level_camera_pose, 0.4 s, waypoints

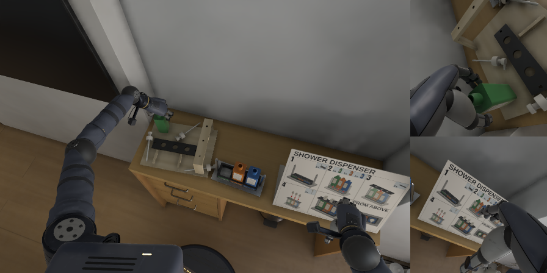R 334 852 145, 0 100 0, 42 0 91, 96, tips 15 -12 123, 21 106 124, 4 106 125, -13 107 122, -28 104 102. L -272 1053 660, -16 95 26, -98 -19 8, 61, tips 15 -9 125, 24 -85 125, 7 -85 125, -10 -40 66, -21 -39 59. Base. Camera 1995, -5 89 46, 100 6 0
R584713286500600500542500591096t500500500i500500500m500500500r500500500l500500500 L432763415484595526402481508061t500500500i500500500m500500500r500500500l500500500 B500500500

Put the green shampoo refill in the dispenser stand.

L432765415484595526402481508062t500501500i500499500m500499500
